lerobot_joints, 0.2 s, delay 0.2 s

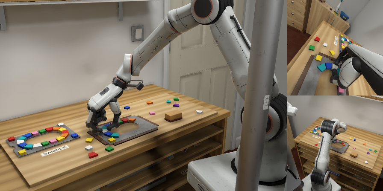R joints -26 28 101 36 54 -116, 520 372 19, 0 0 -100, -6 100 0, 7, tips 23 47 154, 25 86 156, 9 64 89, -14 61 80, -31 59 72. Torso joints 447. Base. Camera -536 608 550, 88 -34 -33, -36 -93 -1
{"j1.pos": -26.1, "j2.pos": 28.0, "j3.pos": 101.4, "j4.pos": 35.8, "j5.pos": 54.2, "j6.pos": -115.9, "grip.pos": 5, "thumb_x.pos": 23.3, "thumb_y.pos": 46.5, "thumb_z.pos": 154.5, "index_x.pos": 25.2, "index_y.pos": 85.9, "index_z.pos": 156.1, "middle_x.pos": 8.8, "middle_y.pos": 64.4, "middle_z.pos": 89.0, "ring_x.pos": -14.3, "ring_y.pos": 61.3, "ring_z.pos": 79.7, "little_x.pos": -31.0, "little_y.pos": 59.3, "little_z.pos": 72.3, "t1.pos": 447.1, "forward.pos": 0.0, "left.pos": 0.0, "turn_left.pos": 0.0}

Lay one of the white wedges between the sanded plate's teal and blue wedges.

{"j1.pos": -26.0, "j2.pos": 28.2, "j3.pos": 101.5, "j4.pos": 36.0, "j5.pos": 54.0, "j6.pos": -116.1, "grip.pos": 7, "thumb_x.pos": 23.4, "thumb_y.pos": 44.1, "thumb_z.pos": 154.7, "index_x.pos": 25.2, "index_y.pos": 87.1, "index_z.pos": 156.1, "middle_x.pos": 8.8, "middle_y.pos": 64.4, "middle_z.pos": 88.9, "ring_x.pos": -14.5, "ring_y.pos": 61.7, "ring_z.pos": 79.4, "little_x.pos": -30.4, "little_y.pos": 59.3, "little_z.pos": 72.3, "t1.pos": 447.0, "forward.pos": -0.2, "left.pos": 0.0, "turn_left.pos": 0.0}
